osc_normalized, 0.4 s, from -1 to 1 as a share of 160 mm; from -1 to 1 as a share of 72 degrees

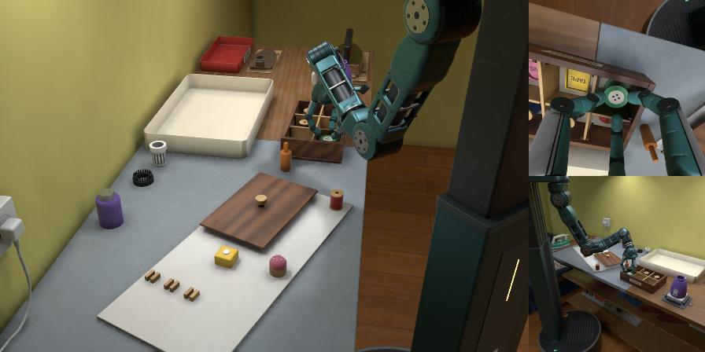R 489 -111 877, 0 0 -100, -48 88 0, 38, tips 0 -27 152, 23 14 153, -23 13 152. Base. Camera -584 822 1616, 70 -47 -53, -56 -83 -1

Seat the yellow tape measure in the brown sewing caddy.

[-0.001, 0.000, 0.038, 0.000, 0.000, 0.000, 0.49, 0.000, 0.000, 0.000, 0.000, 0.000, 0.000, 0.000, 0.000, 0.000, 0.000, 0.000, 0.000]
